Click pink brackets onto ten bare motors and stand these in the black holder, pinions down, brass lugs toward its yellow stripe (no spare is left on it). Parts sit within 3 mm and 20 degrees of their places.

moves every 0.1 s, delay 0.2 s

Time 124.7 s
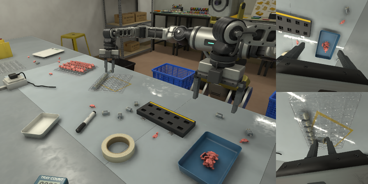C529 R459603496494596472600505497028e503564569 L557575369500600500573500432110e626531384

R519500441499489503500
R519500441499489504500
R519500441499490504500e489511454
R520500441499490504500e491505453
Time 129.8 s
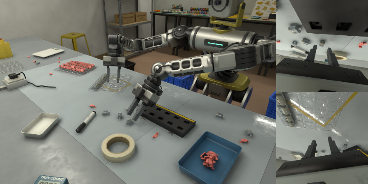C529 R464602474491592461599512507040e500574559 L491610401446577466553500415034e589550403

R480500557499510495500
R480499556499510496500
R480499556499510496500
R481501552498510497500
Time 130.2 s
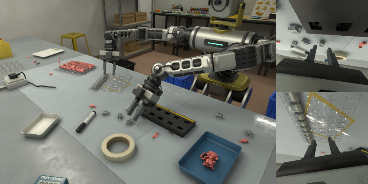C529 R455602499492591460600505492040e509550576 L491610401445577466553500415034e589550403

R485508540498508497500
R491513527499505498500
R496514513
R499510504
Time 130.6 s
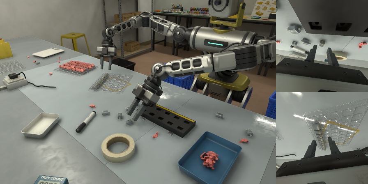C529 R448604518491591458598500479040e513540578 L491610401445577466553500415034e589550403

hold
hold
hold
hold
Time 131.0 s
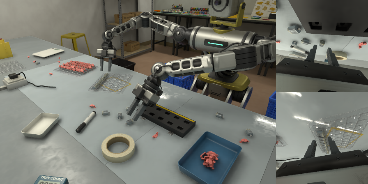C529 R447607520491591459598500478040e513540578 L491610401446577466553500415034e589550403

hold
R500503500 L500502500e499499501
R500507500 L499505501e498498503
R500511500 L499509501e496503503
R500513500 L500512501
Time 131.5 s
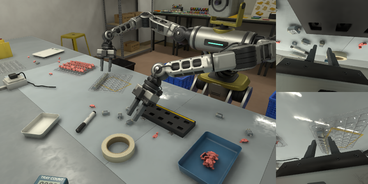C529 R448609520491591459598500478040e513541578 L491611401445577466553500415034e588549404

R500512500 L500511500
R500509500 L500509500
R500506500 L500505500
L500502500
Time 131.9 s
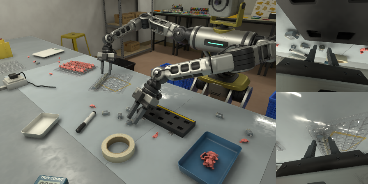C529 R448614520491591459598500478040e512543578 L491615402446577466553500415034e588552404

hold
hold
R500502500500500499461 L500501500500500500466
hold
hold
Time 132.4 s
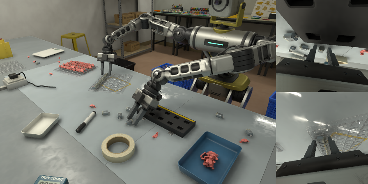C529 R447614520491591459598500478039e512543578 L491616402446577466553500415019e588552404

hold
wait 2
R500499500 L499498501
R500495500 L499494501
R500485500 L499485500
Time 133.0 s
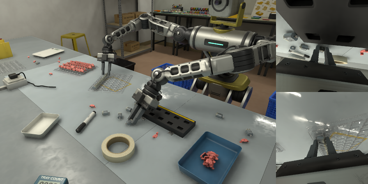C529 R447614520491591458598500478028e512543578 L491616402445577466553500415018e588552404

R502477497500499501500 L501476499499501500500
R505475486500495502500 L502471500496504498500
R510480472501490502500 L502472502491509495500
R515489457500485502500e489525494 L504480506483520490500e501479504
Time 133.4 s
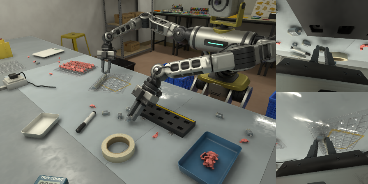C529 R448607519491591459598501480028e513540578 L491608402445577466552499415018e589547403

R519496447500481503500 L506489508475530485500e500480506
R520499443499480505500 L508495510469536482500e499482507
R520500443499480505500e479567468 L508498510467538480500e498483508
R520499441498480505500 L509498510466538478500
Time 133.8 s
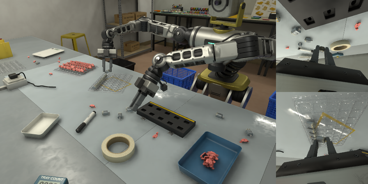C529 R455603500497591458600505503028e506559573 L493601404446575462518467407018e589539405

R521499439498479505500 L509498510466538477500
R521500441498479505500 L509499510466538476500
R521500441498479505500 L508499510466538475500
R521500441497480505500 L508498511466537474500e497491510
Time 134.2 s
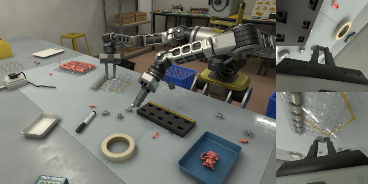C529 R464603475504590456594512533028e498578554 L497600409446572456456431442018e588532410

R521500442497480505500 L509498510466536474500e498497505
R520500444497481505500 L509498510467536473500e498497505
R519500448497482505500 L508499510467535472500e498498505
R514499461497486504500 L508501510469532473500e497503503
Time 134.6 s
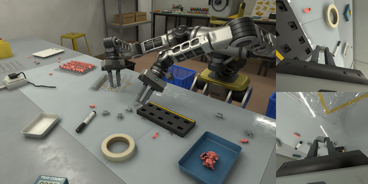C529 R472603450511589455578520559028e495583532 L501599413447568449417445512018e587530413

R509500475497491502500 L507505509473528476500e497504503
R504500489 L505511506482519484500e496508501
R501500497 L502516503490511491500e496514497
R500500500500500500500 L501516501496505496500e497517494
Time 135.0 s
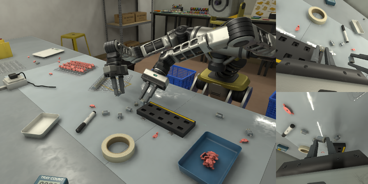C529 R478603435515587454566526571028e495583521 L504600417448565444423492563018e586531414

L500511500e498514495
L500505500
L500502500
hold
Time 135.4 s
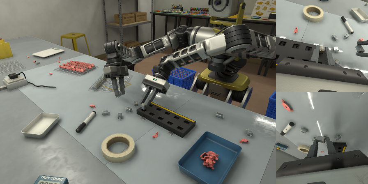C529 R478603435515587454565526571028e495583521 L504606418448564444427500568018e585537412

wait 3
L500501500
L500503499
L500504499
L499505500
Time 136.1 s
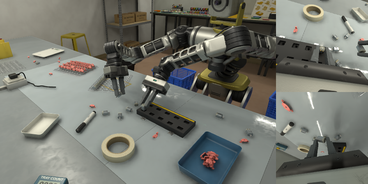C529 R478603435515587454566526571028e495583521 L504607417448564444427500568018e585537412

L500507500
L500507500
L500504500
hold
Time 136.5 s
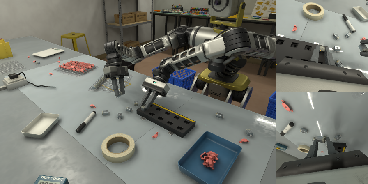C529 R478603435515587454566526571028e495583521 L504609417448564444427500568018e584539412

hold
hold
L500501500500500500511
hold
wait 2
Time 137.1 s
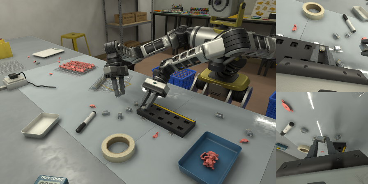C529 R478603435515587454566526571028e495583521 L504610417448564444427500568029e584539412

hold
L500500500
L500499500
L500497500
L500492500
L501486499
R502499496 L505481495
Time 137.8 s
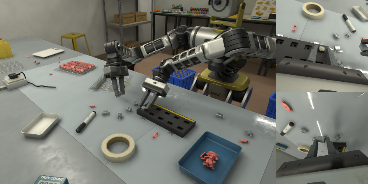C529 R478603435515587454566526571028e495583521 L504608417448564444427500568029e585538412

R504499488 L512481489
R509500475 L521485480
R514500460 L531492471
R518500448 L535498466
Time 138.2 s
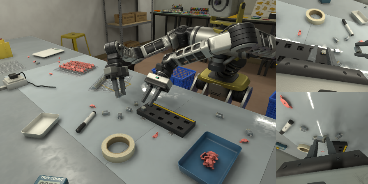C529 R480602430516587454566526571028e496583517 L509601413448564444427500568029e590532407

R520500443 L535500467e532489475
R519503448 L529500474
R515509458 L520500482
R510517472 L511501490
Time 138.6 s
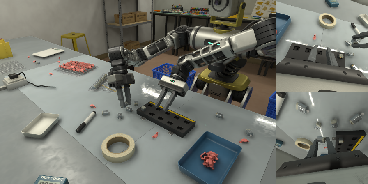C529 R488603407516588454565525571028e500579497 L523600400448564444427500568029e604528396

R504523487 L504500496
R501523496
R500518500
R500512500
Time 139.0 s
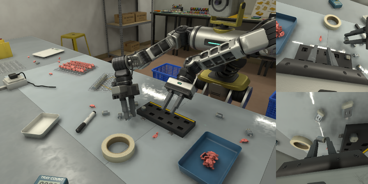C529 R490611400515587454566526571028e504581491 L526600397448564444427500568029e607528394

R500507500
R500503500
hold
hold
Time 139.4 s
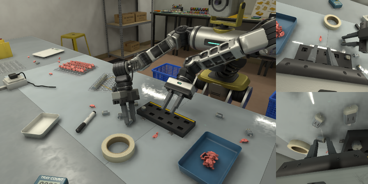C529 R490615399515587454566526571028e504583492 L526600397448564444427500568029e606527394

hold
R500501500500500500515
hold
hold
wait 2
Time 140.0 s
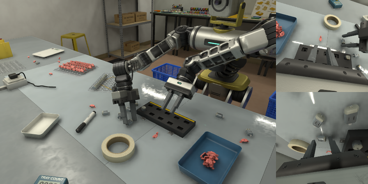C529 R490614399515587453566527571042e504583492 L526600397448564444427500568029e606528394

hold
R501501501
R501499501
R501492501 L498500500502497502505
R500482501 L495500500506492506500
R497476506501502500500 L490500501514484513500
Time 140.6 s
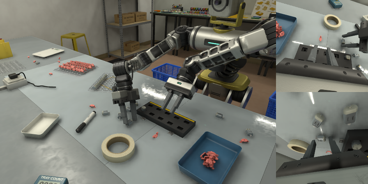C529 R491613400515587454566526571043e504582492 L526600397448564444426498567029e606528394

R494476515502504499500 L485500502522474521500
R489481528503507498497 L481500502528466526500
R484490542505510497500 L478501504531463528500e488526500
R480498551506512496500 L477501504531461529500e488524502
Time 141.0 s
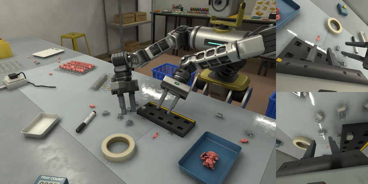C529 R488604406513588455570524567040e501579496 L520600398450567445414461531034e604536393

R479500555506514496500 L477500503531460530500e487524504
R479500556506514496500 L478500503530460529500
R479500556506514496500 L478500503530459528500
R479500555506514496500 L477500503530459528500
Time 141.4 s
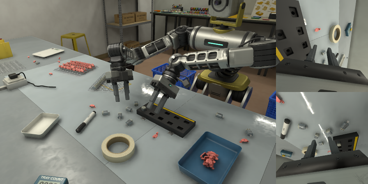C529 R479603429510591460583514554040e495581513 L510600399452570448441430460034e598546394

R479500555506514497500 L478501503529458528500
R479500555506514497500e500499539 L478501503529457528500e484519515
R479501556506514497500e500500520 L477500503529457528500e484516517
R479500556505515498500e503493540 L478501503527459526500e484515518
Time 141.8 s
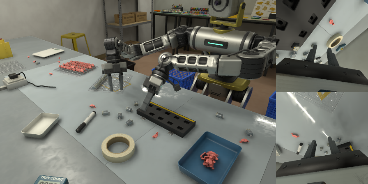C529 R470603453506594466593506536040e494580531 L500601400455574450510449415034e592556400

R480501556505515498500 L480504503525461524500e486514519
R479500557505515498500 L484510503520469519500
R479500554505515498500 L490517501513481512500
R479500555505515499500 L496520501506491506500
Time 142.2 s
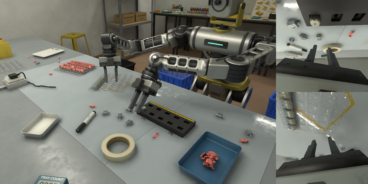C529 R461603477503596473599501515040e496577548 L492603402456576453567492426034e585562408

R479500555505515499500 L499516500
R479500555504515499500 L499510501500499501500
R480501554504514499500 L500504500
R483505547504512500500
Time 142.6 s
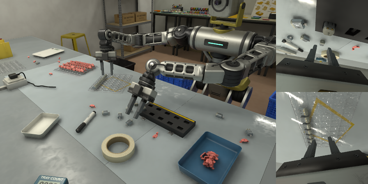C529 R452603500499598479600499492040e500569563 L491610402456576453573500432034e585567409

R487510534503509500500
R492513520502506500500
R496513508
R499509502
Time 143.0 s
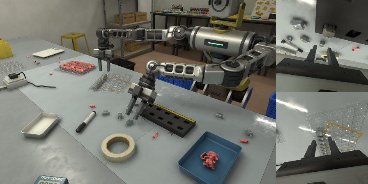C529 R447606516497598483598499478040e504563570 L491610402456576453573500432034e585567409

hold
hold
hold
hold
hold
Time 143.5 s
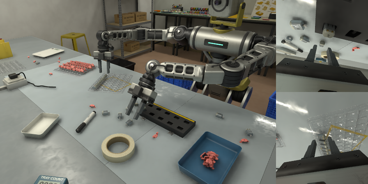C529 R447609516497599483597500478040e504563570 L491610402456576453573500432034e585567409

R500503500 L499503500
R500506500 L499506499
R500510500 L498509500500500499500
R500512500 L498511500
R500512500 L499511500
R500510500 L500509499
